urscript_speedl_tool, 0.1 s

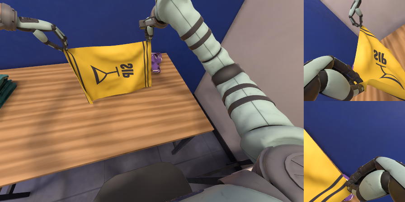R -5 218 497, -7 98 20, -33 -21 92, 0, tips 12 41 101, 18 45 104, 4 47 103. L -332 219 403, 16 98 14, -75 21 -63, 0, tips 14 -36 103, 19 -46 105, 3 -46 104. Base. Head -15 45. Camera 1339, 3 80 60, 100 -4 0

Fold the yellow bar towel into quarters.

speedl(in_tool([0.000, 0.000, 0.000, 0.00, 0.00, 0.00]), a=5) # right
rq_move(255) # right
set_thumb([0.000, 0.000, 0.000]) # right
set_index([0.000, 0.000, 0.000]) # right
set_middle([0.000, 0.000, 0.000]) # right
speedl(in_tool([-0.003, -0.002, 0.008, -0.01, -0.08, 0.20]), a=5) # left
rq_move(255) # left
set_thumb([0.000, 0.000, 0.000]) # left
set_index([0.000, 0.000, 0.000]) # left
set_middle([0.000, 0.000, 0.000]) # left
set_base([0.000, 0.000, 0.00])
set_head([0.00, 0.00])
